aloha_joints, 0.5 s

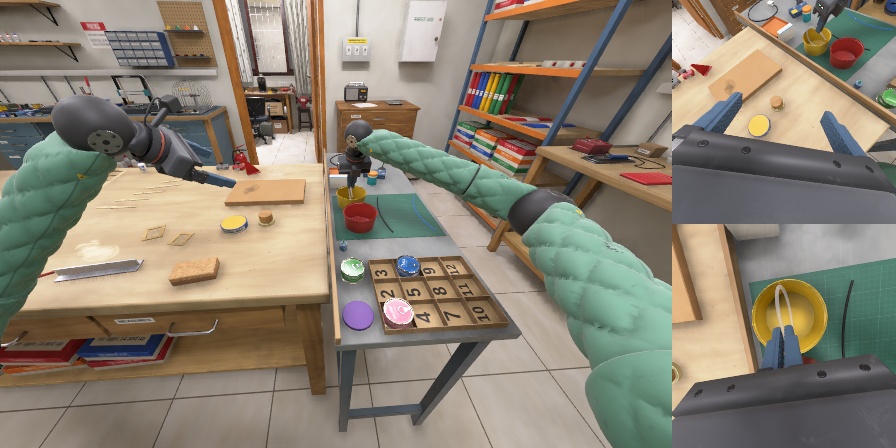R joints 83 28 -74 87 -111 89 48, 941 -59 101, 31 6 -95, 15 -99 -1, 4. L joints 46 56 -15 134 -111 84 0, 676 284 279, 70 -40 -60, -67 -65 -35, 110. Torso joints 557. Camera 164 2 490, 80 0 -60, 0 -100 0
[0.810, 0.974, -0.259, 2.339, -1.934, 1.473, -0.005, 1.00, 1.446, 0.491, -1.291, 1.526, -1.942, 1.552, 0.837, 0.04, 0.557]

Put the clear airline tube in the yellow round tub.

[0.811, 0.974, -0.260, 2.340, -1.935, 1.474, -0.004, 1.00, 1.397, 0.445, -1.325, 1.459, -1.986, 1.495, 0.827, 0.00, 0.557]
